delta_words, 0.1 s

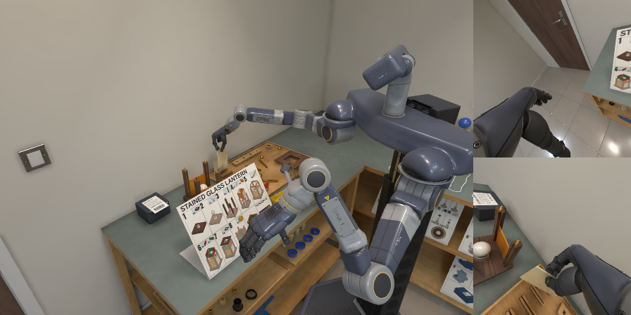R -119 751 1411, -1 100 -1, -92 -1 39, 0, tips 15 39 124, 24 52 126, 6 53 125, -10 43 56, -22 42 51. L 48 600 582, 0 100 0, 97 0 26, 96, tips 15 12 123, 21 -106 124, 4 -106 125, -13 -107 122, -28 -104 102. Base. Camera 963, -2 49 87, 100 4 0

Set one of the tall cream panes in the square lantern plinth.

R left 10 up 38 near 41 tipnear 1 ccw 18 tipleft 1t502511496i498493497m500495498r500500500l501499500 L right 0 B500500500
